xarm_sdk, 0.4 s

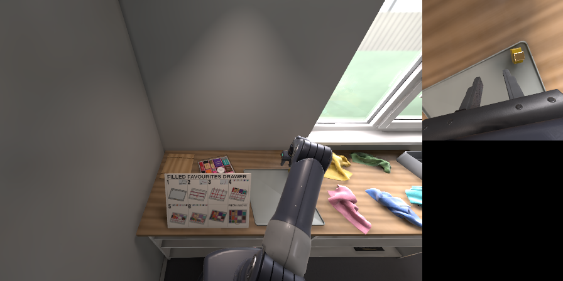R 635 -353 104, 17 -5 -98, -18 -98 2, 40. Base. Camera 27 151 825, 77 -1 -64, -1 -100 0
arm.set_servo_cartesian([635.2, -352.6, 103.5, 179.1, -10.3, -10.1])
arm.set_gripper_position(308)
base.move(0.0, 0.0, 0.0)

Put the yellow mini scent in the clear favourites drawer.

arm.set_servo_cartesian([640.2, -418.5, 92.7, 180.2, -11.7, -14.5])
base.move(0.0, 0.1, 0.0)
